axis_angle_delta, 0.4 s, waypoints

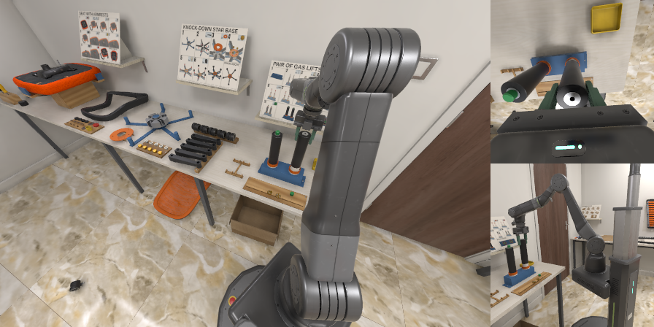R 494 336 270, 0 0 -100, 38 -93 0, 51. Base. Camera -113 62 744, 47 51 -72, 73 -68 0

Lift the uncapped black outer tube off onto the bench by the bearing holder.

position: -0.1 0.0 15.0; rotation: -0.85 0.51 0.11 0.1; gripper: 4.0
